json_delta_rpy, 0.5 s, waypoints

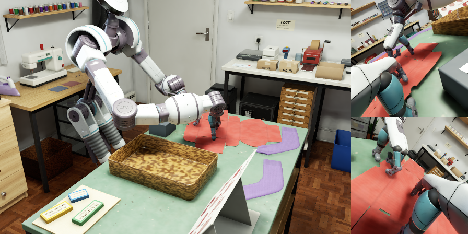R 740 -103 21, 8 3 -100, -11 99 3, 75, tips 22 -11 152, 22 116 156, 8 54 93. L 577 -36 10, 7 -16 -98, -94 32 -12, 32, tips 23 -22 137, 24 -94 138, 9 -54 93. Base. Camera 1056 -1731 843, -29 87 -41, 95 32 0

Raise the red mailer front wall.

{"right": {"position": {"x": -4.9, "y": 0.1, "z": -24.4}, "rotation": {"roll": -2.0, "pitch": 0.8, "yaw": -0.1}, "grip": 0.51, "thumb": {"thumb_x": 9.7, "thumb_y": 5.7, "thumb_z": 1.2}, "index": {"index_x": 4.8, "index_y": -1.3, "index_z": 1.0}, "middle": {"middle_x": 0.4, "middle_y": 0.0, "middle_z": 0.4}}, "left": {"position": {"x": 14.2, "y": 2.1, "z": -3.1}, "rotation": {"roll": 0.0, "pitch": -0.2, "yaw": 0.0}, "thumb": {"thumb_x": -0.3, "thumb_y": 0.0, "thumb_z": -0.2}, "index": {"index_x": -0.2, "index_y": -0.1, "index_z": 0.0}, "middle": {"middle_x": 0.0, "middle_y": -0.4, "middle_z": 0.3}}, "base": {"forward": 0.3, "left": -0.1, "turn_left": 0.0}}
